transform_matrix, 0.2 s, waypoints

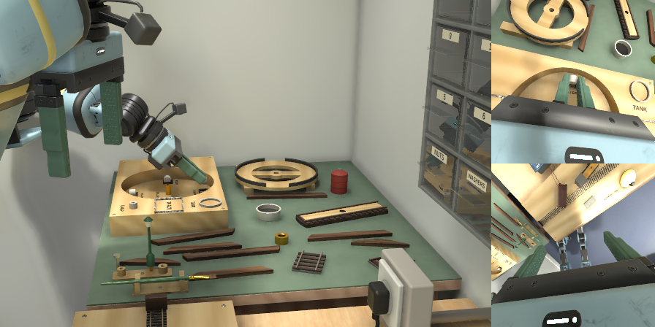R 422 -95 1119, 0 0 -100, 0 -100 0, 110. L 319 562 855, 66 28 -70, 38 -92 0, 15. Base. Camera 756 -687 1316, -24 92 -31, 97 25 0
right matrix: 1.000 0.000 0.000 0.422 0.000 -1.000 0.001 -0.095 0.000 -0.001 -1.000 1.119; gripper: 0.110
left matrix: 0.648 0.382 0.658 0.319 0.265 -0.924 0.276 0.562 0.714 -0.005 -0.700 0.855; gripper: 0.015
base: 0.000 0.000 0.000

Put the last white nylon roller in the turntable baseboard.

right matrix: 1.000 0.000 -0.001 0.421 0.000 -1.000 0.000 -0.095 -0.001 0.000 -1.000 1.118
left matrix: 0.653 0.383 0.653 0.320 0.267 -0.924 0.275 0.560 0.709 -0.005 -0.705 0.843; gripper: 0.012
